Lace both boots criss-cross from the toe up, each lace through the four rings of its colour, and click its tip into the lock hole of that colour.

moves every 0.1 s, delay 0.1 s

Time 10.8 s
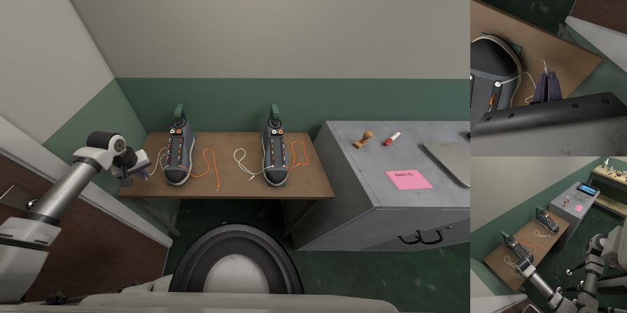C551 R410628335491596525432512427005e411576231

R511472513517458497500e500500496
R517481514515457496500
R526492514514456494500
R531501513513459493500
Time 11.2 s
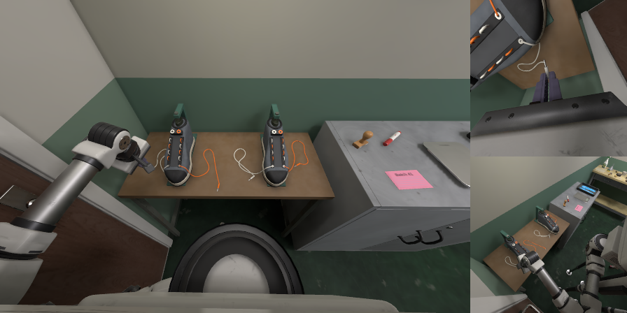C551 R415620340478591535479530407005e411576232

R533506512510465493500
R526507509507475494500
R514504505
R504501501501496499500
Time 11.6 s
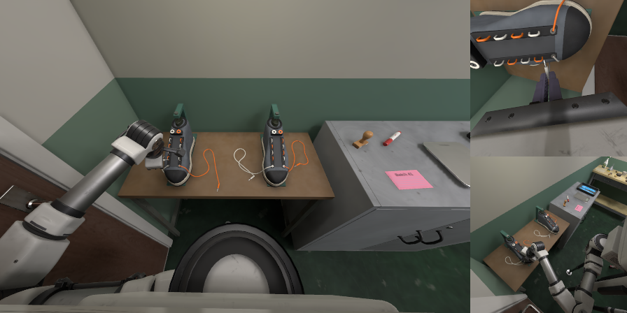C551 R427622344470589535522542412005e410579241

hold
hold
hold
R509506504500500499500
R517510508499499498500
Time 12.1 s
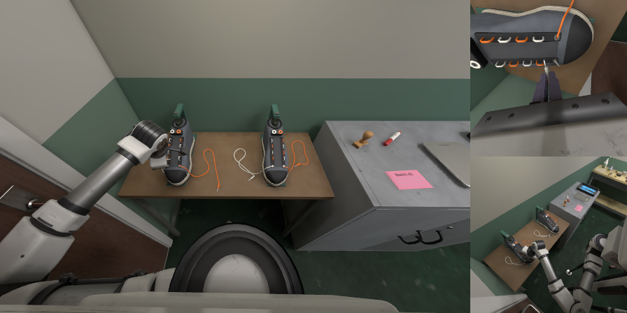C551 R428622345470589535524542412005e410579242

R516509508
R509503504500500500500
R508501503501503500500e501505505
R511502505501507500500
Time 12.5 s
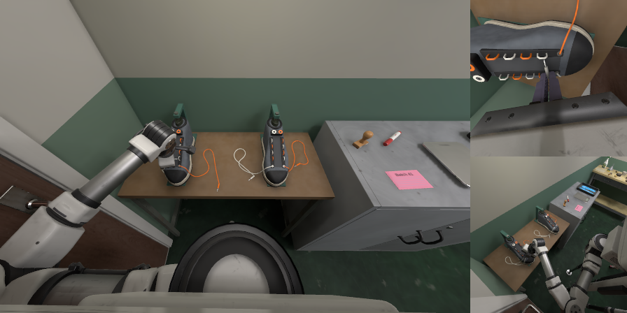C551 R434625347471589534524541412005e410581247

R512503507502513496500
R511504507502518491500
R507504506502520487500
R505504504502519487510
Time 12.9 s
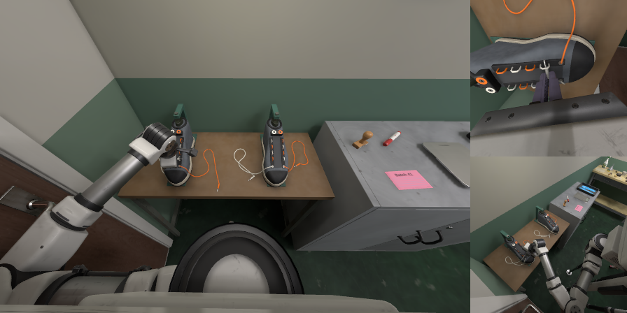C551 R438626350490591541508542409005e410586243

R503503502502512492500
hold
hold
hold
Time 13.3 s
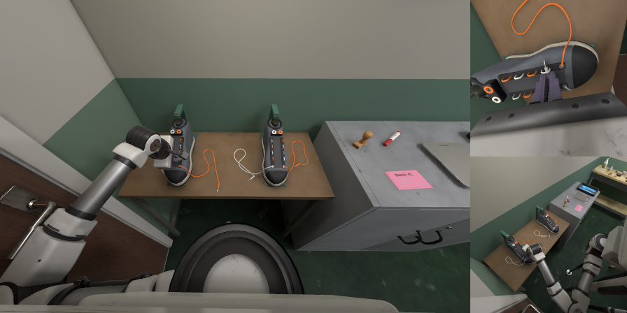C551 R439627350501590543501543410015e411589240

hold
R499499500
R499493497
R499486493499500500500
R502487493
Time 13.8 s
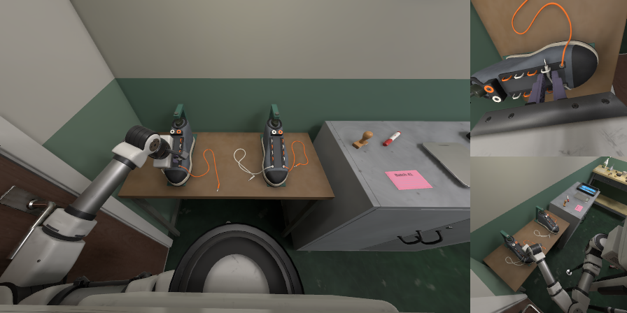C551 R439624349501590543501543410015e411587239

R504492496
R504497498
R503499499
hold
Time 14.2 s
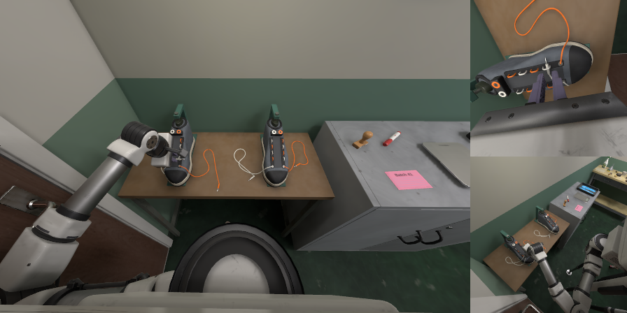C551 R440622348500591542501542409015e411586239

hold
hold
R512501501
R523503501e499504509
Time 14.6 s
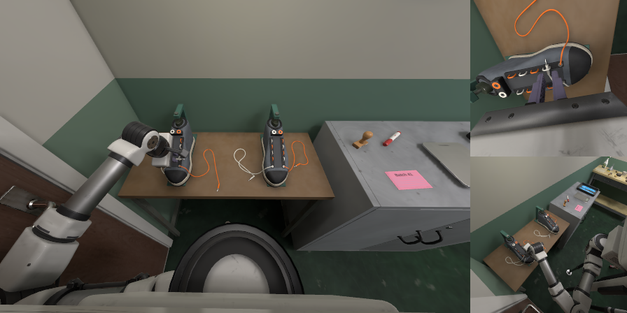C551 R441622348500591542501542409015e411586240

R519508503
R506512506
R499512506
R499510505500501500485
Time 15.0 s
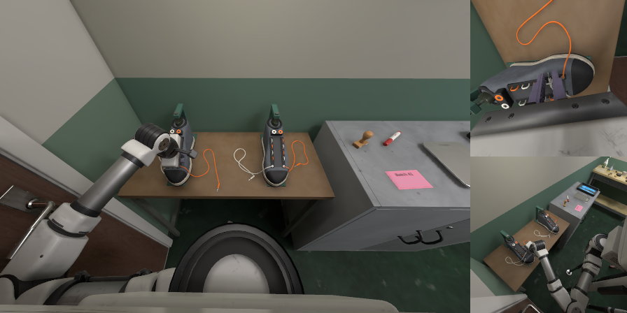C551 R446626350500591542501542409015e411588243

hold
hold
hold
hold
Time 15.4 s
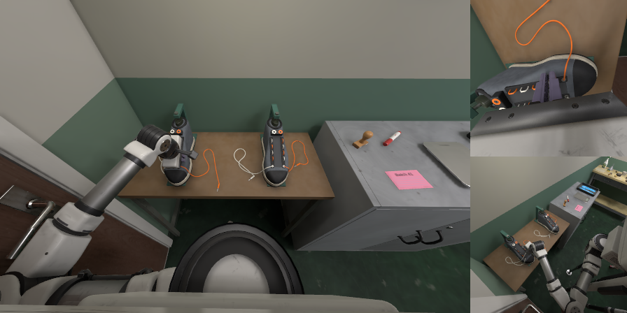C551 R446627350501591542500542409005e411588243

hold
R501500500
R507500499
R515498499500499499500
R526497499497496498500
R536498502493492497500
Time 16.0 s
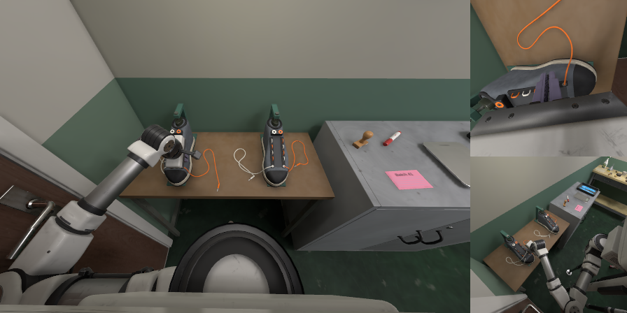C551 R452627350501591541503541409005e411588246

R544503515489487495500
R546509528486483494500
R543515538487484495500
R539518543489486497500
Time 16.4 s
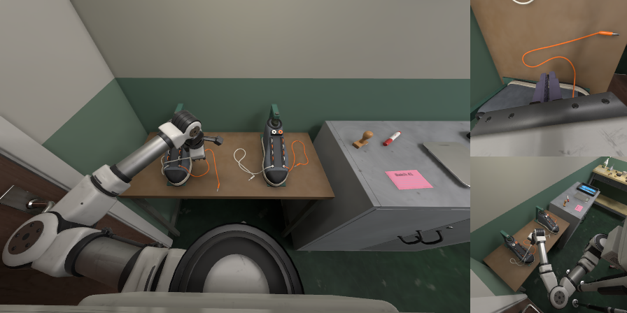C551 R471631362500597523527522406005e414584275

R537521544490486497500
R535523542489485498500
R528528532487484499500e535511553
R521532522487483499500
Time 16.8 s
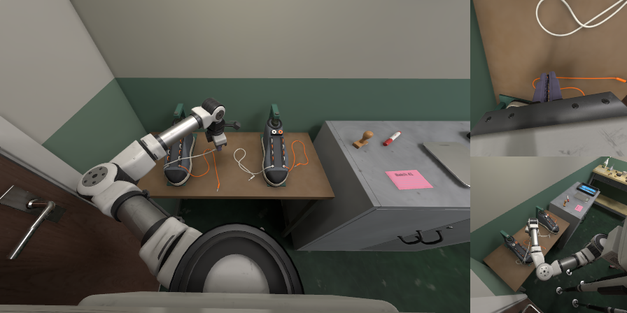C551 R484639376500600507545507411005e427585301

R513530513492488499500
R508523507
R504513503
R502505501500500500510
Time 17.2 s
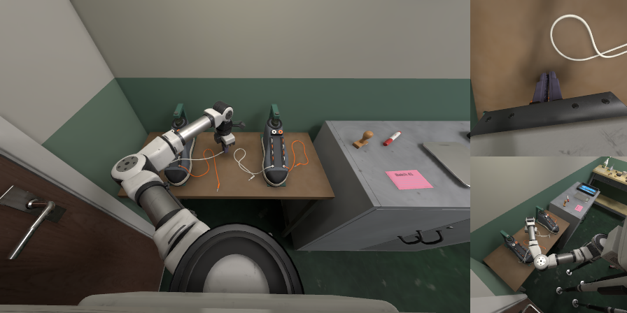C551 R488649380500600500554500416005e433590308

R500501500500500500500
hold
hold
R500500500
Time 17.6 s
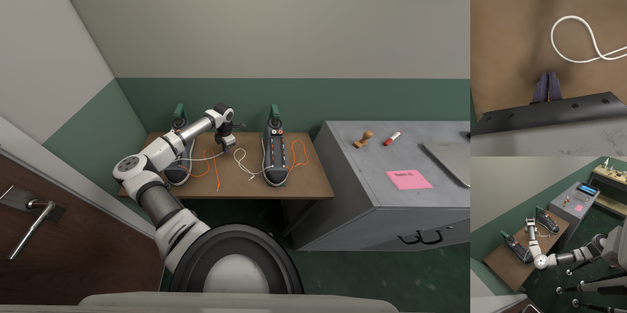C551 R488649380500600500554500416015e434590308

hold
R499500499
R491500494
R482500489
R483501490
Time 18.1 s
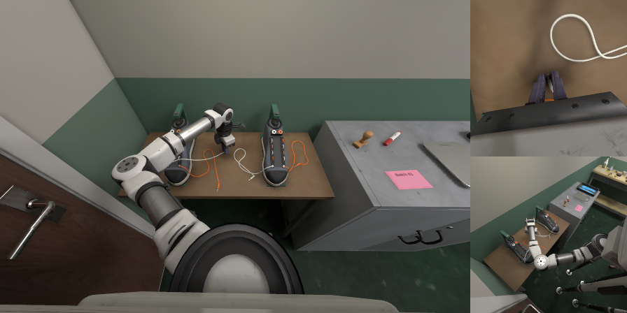C551 R484649378500600500554500416015e431590305

R491501494
R497502498
hold
hold
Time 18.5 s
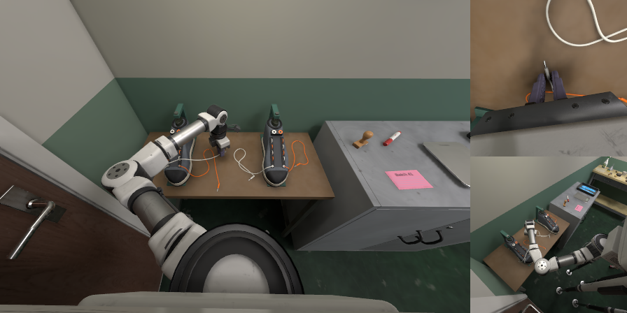C551 R482649376500600500554500416015e429590303

R499501500
R499500499500500500485
hold
hold
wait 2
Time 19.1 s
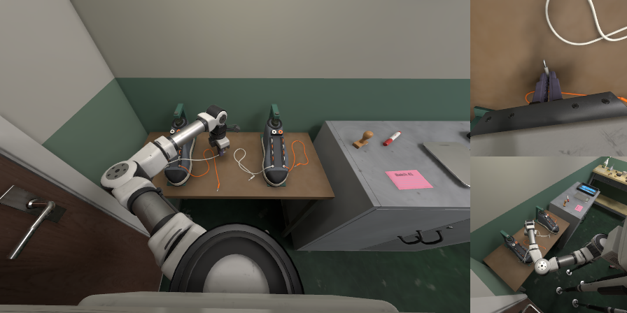C551 R482649376500600500554500416005e429590302

hold
R500498501500498500500
R498485501501488501500
R496471500503475502500
R494462498503463501500
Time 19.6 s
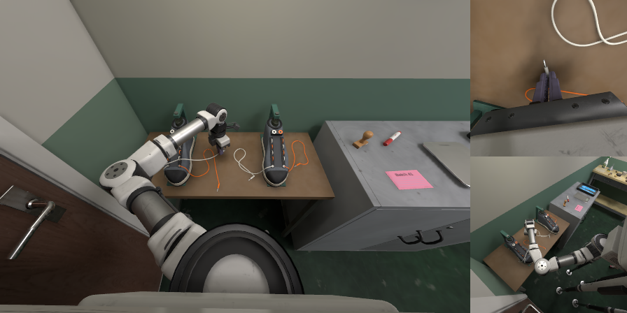C551 R481642376498600503572503431005e428587302

R492461495503456500500e494489494
R487464487503453498500
R481467478503453496500
R472470466502455493500
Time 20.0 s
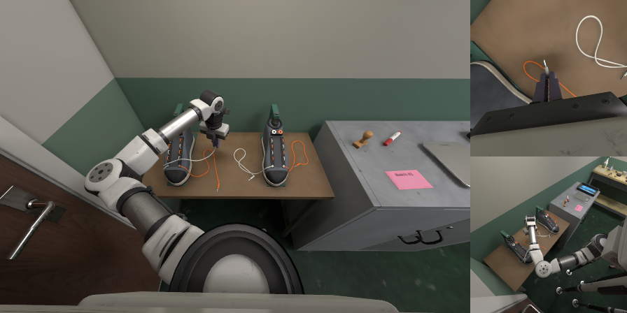C551 R474627370499600506599501490005e424584296

R467475458501457491500
R465480456501459489500
R465484460502460487500
R466489470502460485500
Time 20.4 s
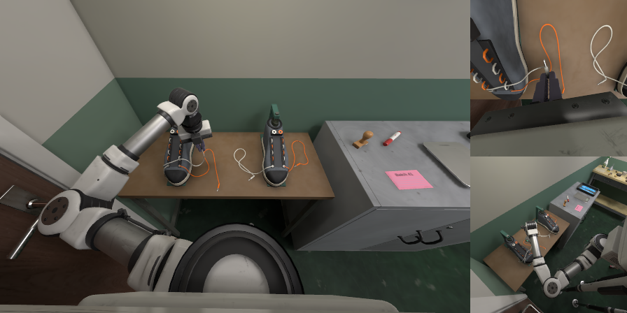C551 R460619352511599512587485546005e414586273

R468495482502460483500e493525451
R471501494503461481500
R472505501503463481500
R474506506504468483500
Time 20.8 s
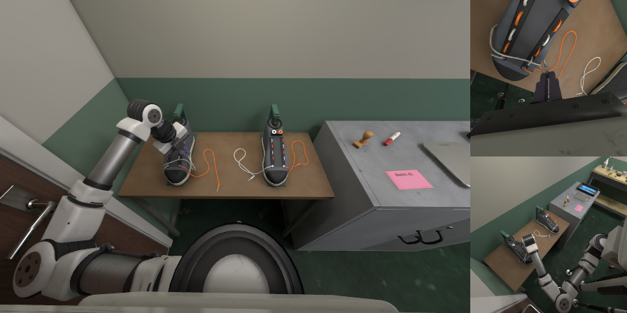C551 R449619350525594524550467580005e412597255

R476507507504474485500
R485505505502485491500
R493502502501494496500
hold
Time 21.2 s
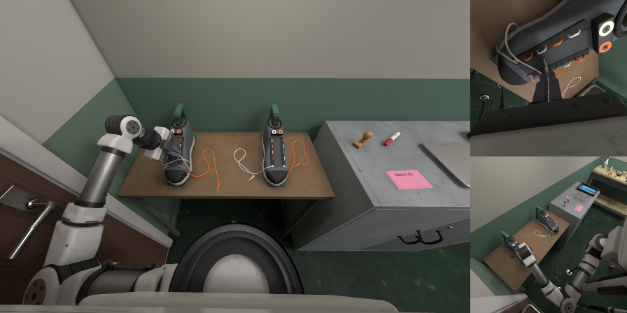C551 R442621352531589534523458588005e414603249

R500500500
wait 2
R497501502
R493501504500500499500
R489502505500498498500
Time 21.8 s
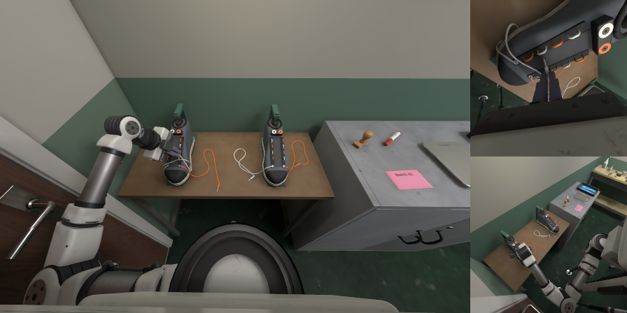C551 R441621353532589534523458588005e414603250

R488502506500494499500
R488503507501487505500
R489504507502481510500
R491505505502479513500
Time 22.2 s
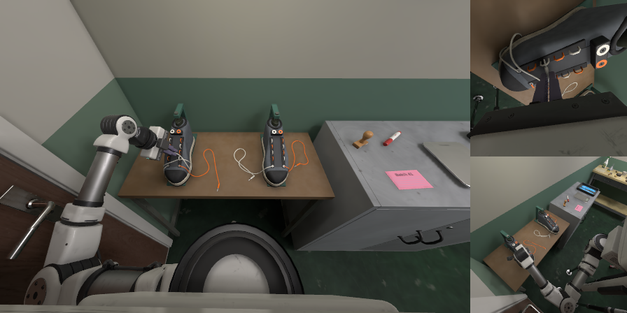C551 R437622355520590539511458590005e414602249

R494504504502481512510
R497502502501489508500
hold
R500500500
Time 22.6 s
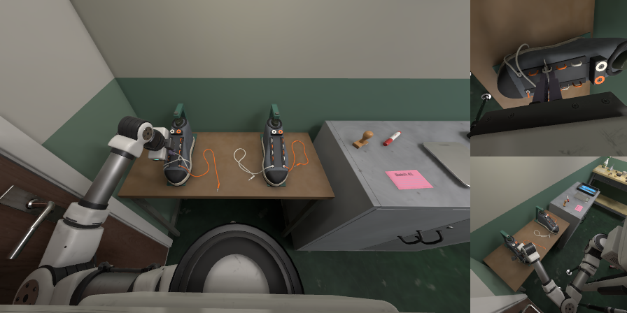C551 R435623356503590543500457590014e413600248

R501501500500500500500
hold
R500499500
R500492497
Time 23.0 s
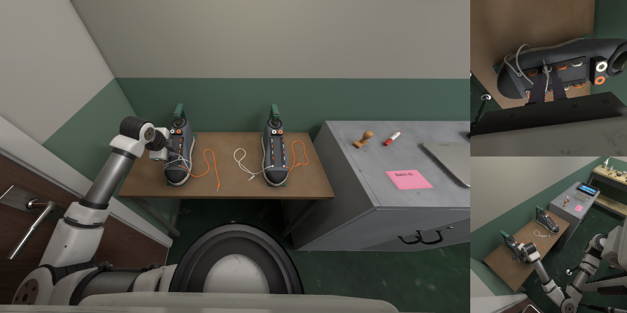C551 R435623356502590543500457590015e413600248

R500486494
R498487493
R496493495
R495497498
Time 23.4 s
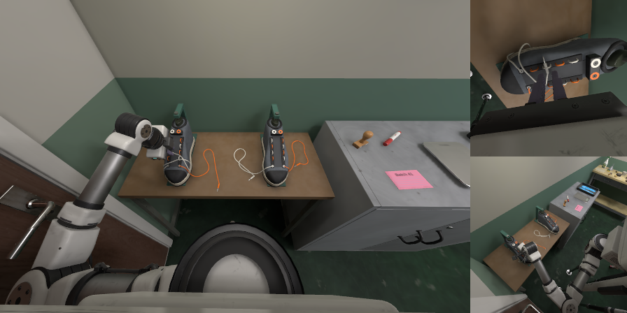C551 R434619354502590543500457590015e412598247

hold
hold
hold
R488502500
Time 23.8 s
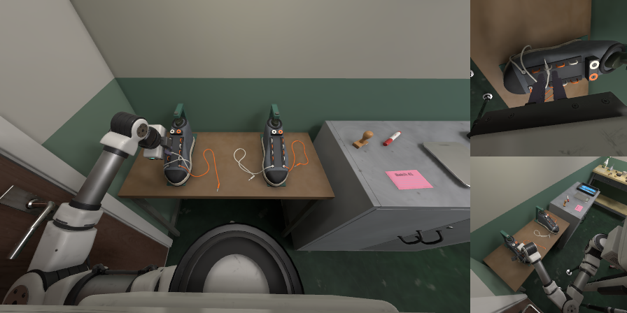C551 R433619354502590543500457590015e412598247

R477504501
R481509503
R494512506
R502512506
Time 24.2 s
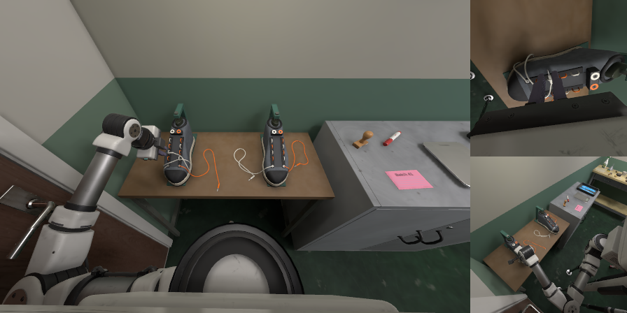C551 R427621355503590543500457590015e413599246

R502510505500500500485
hold
hold
hold
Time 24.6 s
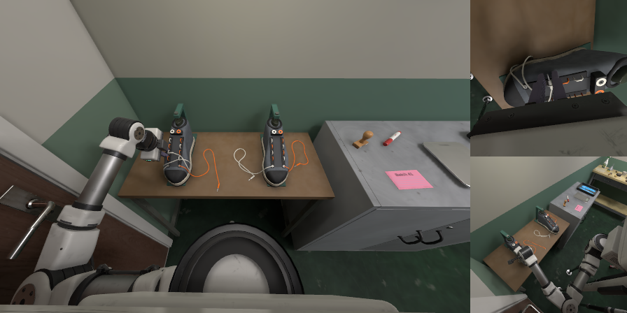C551 R428624357503590543500457590010e413600247

hold
hold
R499500500
R493499500
R485499499
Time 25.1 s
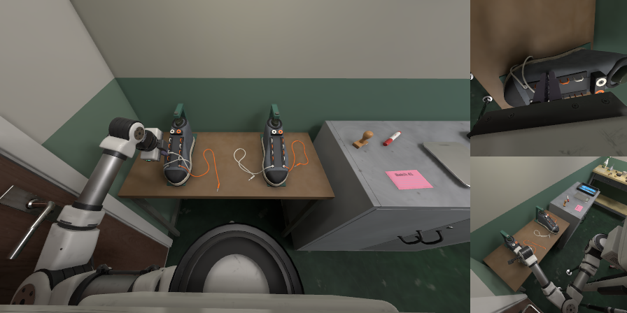C551 R427624356503590543500457590004e413600247

R475498499497502502500
R468500501494506503500
R465509509488512505500
R466521517483517507500
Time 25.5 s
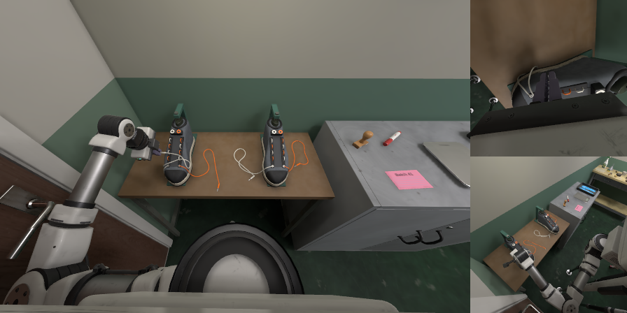C551 R417624357503593537506463593004e412595250

R474532525480520508500
R481538528481520507500
R486540522483518505500
R488537514485515503500
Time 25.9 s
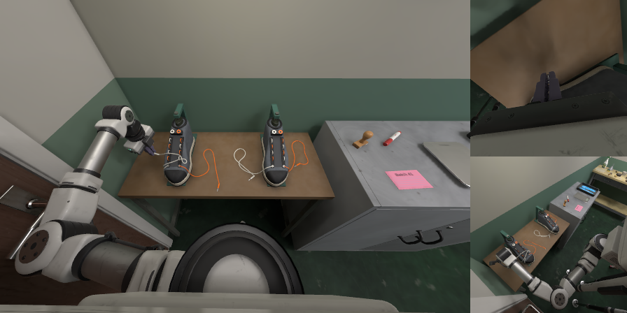C551 R406637367501599511534490593004e414589273

R490530508491510502500
R493522505
R496513502
R499506500500500500511
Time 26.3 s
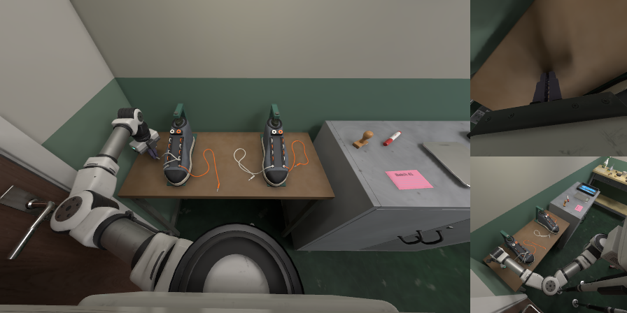C551 R403649370500600500545500589004e417590281

hold
hold
hold
R501500500
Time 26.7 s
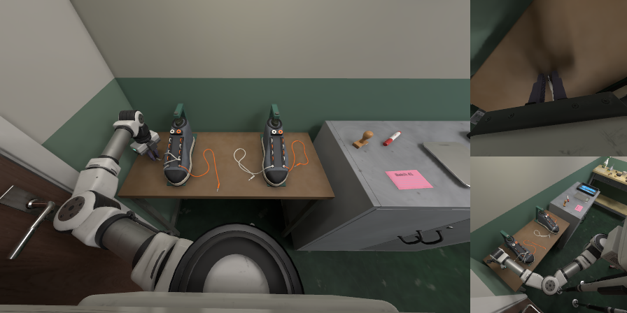C551 R403649370500600500545500589015e417590281

R510500495e499507493
R519499491e497507487
R517500491
R509502495
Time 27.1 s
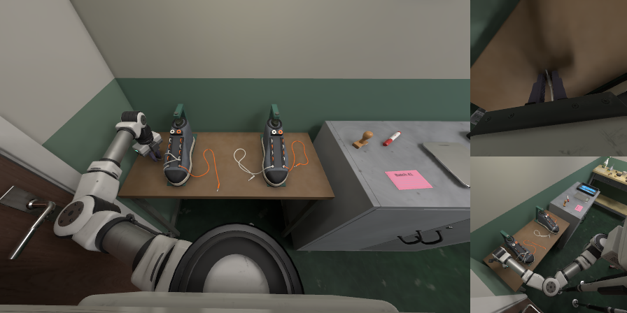C551 R408649367500600500545500589015e416593277

R504503498
hold
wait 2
R501501500500500499485
hold
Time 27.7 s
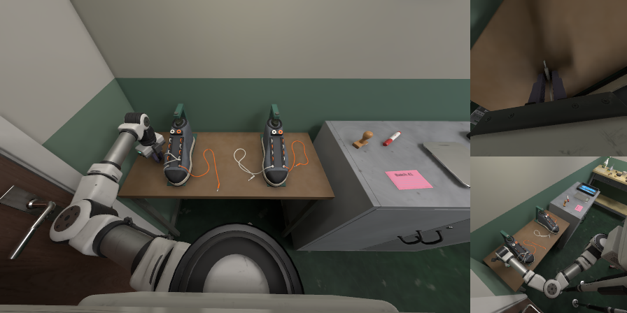C551 R409650367500600500545500589015e416593276

R501501500500500500500
hold
hold
hold
